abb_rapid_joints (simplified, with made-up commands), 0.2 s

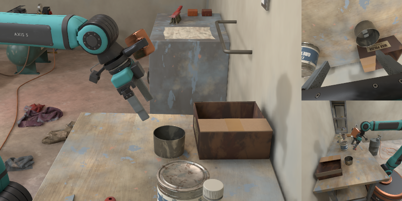R joints 10 -21 112 6 59 -11, 545 -62 1058, 51 0 -86, 0 100 0, 110. Camera 642 -1001 1498, -8 91 -41, 100 8 -1
MoveAbsJ [9.5,-21.4,111.9,5.6,59.0,-11.2], v10, fine, tool0;
g_MoveTo 110.0;

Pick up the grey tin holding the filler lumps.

MoveAbsJ [3.0,-24.0,119.3,2.6,47.8,-4.1], v300, fine, tool0;
